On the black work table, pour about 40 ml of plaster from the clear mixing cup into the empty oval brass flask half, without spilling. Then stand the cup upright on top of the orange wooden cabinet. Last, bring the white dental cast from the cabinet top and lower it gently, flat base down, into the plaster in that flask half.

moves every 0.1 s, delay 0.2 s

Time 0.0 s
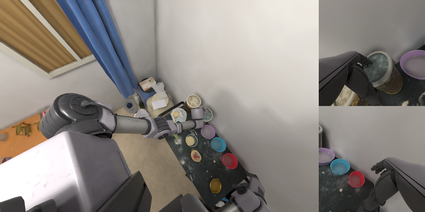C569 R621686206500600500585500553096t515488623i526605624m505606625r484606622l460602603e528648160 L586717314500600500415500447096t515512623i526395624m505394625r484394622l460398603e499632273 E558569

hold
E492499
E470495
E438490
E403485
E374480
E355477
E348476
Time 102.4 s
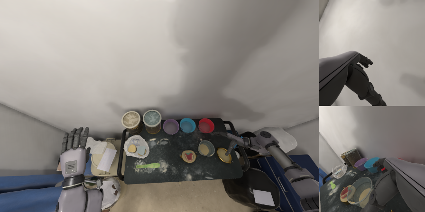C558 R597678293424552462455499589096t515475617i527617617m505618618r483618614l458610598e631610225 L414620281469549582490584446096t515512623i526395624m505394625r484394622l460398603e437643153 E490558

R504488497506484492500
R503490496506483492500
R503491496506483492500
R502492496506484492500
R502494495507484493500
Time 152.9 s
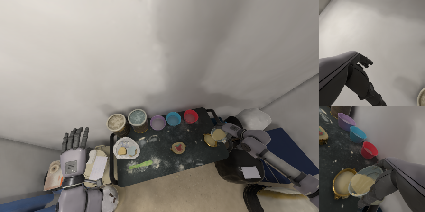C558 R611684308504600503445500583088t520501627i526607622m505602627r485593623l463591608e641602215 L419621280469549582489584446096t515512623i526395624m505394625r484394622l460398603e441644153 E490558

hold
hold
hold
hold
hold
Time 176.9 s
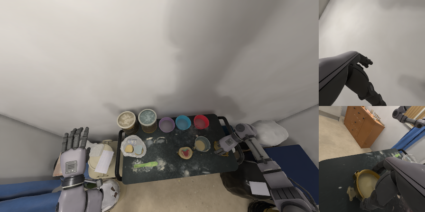C558 R614698290500600500417500445076t515501624i525592625m505592625r488543555l472540550e625625232 L421618285469549582490584446096t515512623i526395624m505394625r484394622l460398603e443641157 E490558

R501474500
R501466501
R497460502500501500500
R491459504500502501500
R478468507500505502500
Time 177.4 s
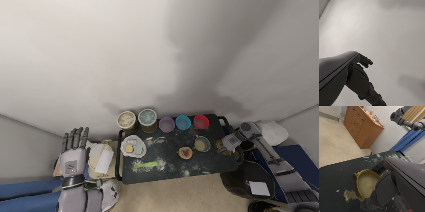C558 R613684291500600500416500445076t515501624i525592625m505592625r488543555l472540550e634614230 L421618285469549582490584446096t515512623i526395624m505394625r484394622l460398603e443641157 E490558

R466480510500508502500
R457492512500509502500
R457498513500509502500
R457500514501510503500
R457500514501510502500
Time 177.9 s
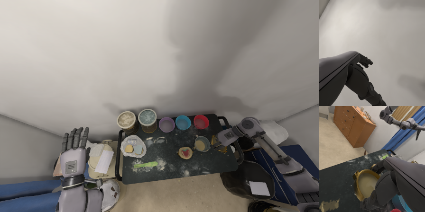C558 R596675295498600500410498456076t515501624i525592625m505592625r488543555l472540550e633615231 L421618285469549582490584446096t515512623i526395624m505394625r484394622l460398603e443641157 E490558

R457501513501510502500
R456501513501510503500
R462500511502508506500
R470500509503507509500
R484501506504504511500
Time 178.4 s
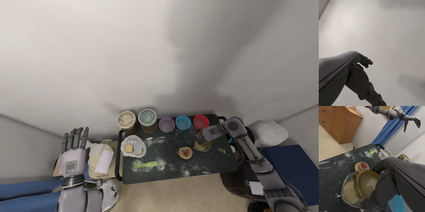C558 R574676302492600503404493472076t515501624i525592625m505592625r488543555l472540550e618631232 L421618285469549582490584446096t515512623i526395624m505394625r484394622l460398603e443641157 E490558

R495501502505502512500
R502500500505500513500
R503500499505500513500
R502499499505500511500
R502499499504500509500
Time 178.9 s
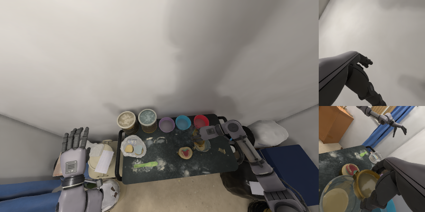C558 R569677303471595511407475475076t515501624i525591625m505592625r488543555l472540550e622628230 L421618285469549582490584446096t515512623i526395624m505394625r484394622l460398603e443641157 E490558

R502498500503500507500
R502499500502500506500
R501499500
Rt504534497
hold
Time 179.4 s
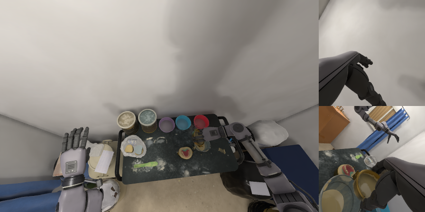C558 R569676303460591515410465473076t515501624i525591625m505592625r488543555l472540550e625625229 L421618285469549582490584446096t515512623i526395624m505394625r484394622l460398603e443641157 E490558

hold
hold
hold
Rt501534497
hold
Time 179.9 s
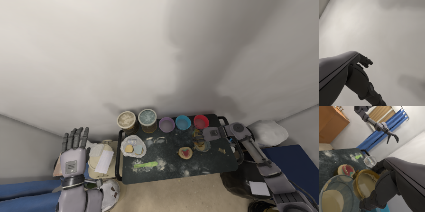C558 R569676303460591515410465473076t516501624i525591625m505592625r488543555l472540550e625625229 L421618285469549582490584446096t515512623i526395624m505394625r484394622l460398603e443641157 E490558

hold
hold
hold
R501498500501501502500
R501497500502501503500
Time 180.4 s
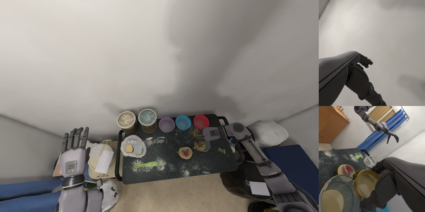C558 R569676303461591515410465473076t516501624i525591625m505592625r488543555l472540550e625625229 L421618285469549582490584446096t515512623i526395624m505394625r484394622l460398603e443641157 E490558

R502497500502500504500t500534497
R501498500502500504500
R501499500501500504500
R501499500501500503500
R501498500501500502500
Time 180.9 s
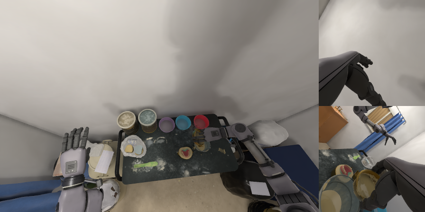C558 R570676303455587518412460473076t514501624i525591625m505592625r488543555l472540550e627623228 L421618285469549582490584446096t515512623i526395624m505394625r484394622l460398603e443641157 E490558

hold
R500499500
hold
hold
hold
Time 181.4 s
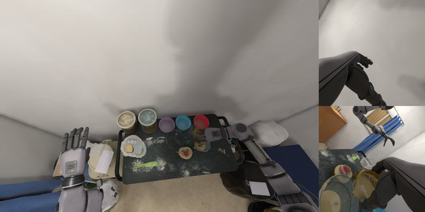C558 R570675303453586519413459473076t514501624i525591625m505592625r488543555l472540550e627623228 L421618285469549582490584446096t515512623i526395624m505394625r484394622l460398603e443641157 E490558

hold
hold
hold
hold
hold
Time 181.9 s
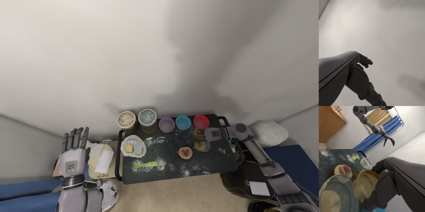C558 R570675303453586519413459473076t514501624i525591625m505592625r488543555l472540550e627623228 L421618285469549582490584446096t515512623i526395624m505394625r484394622l460398603e443641157 E490558

hold
hold
hold
Rt503534497
hold
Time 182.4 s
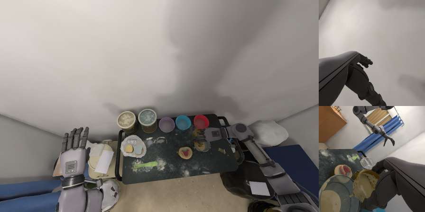C558 R570675303453586519413459473076t514501624i525591625m505592625r488543555l472540550e627623228 L421618285469549582490584446096t515512623i526395624m505394625r484394622l460398603e443641157 E490558

hold
hold
hold
hold
hold
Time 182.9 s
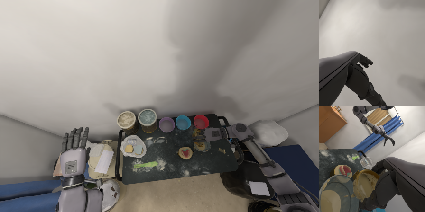C558 R570675303453586519413459473076t515501624i525591625m505592625r488543555l472540550e627623228 L421618285469549582490584446096t515512623i526395624m505394625r484394622l460398603e443641157 E490558

hold
hold
hold
hold
hold
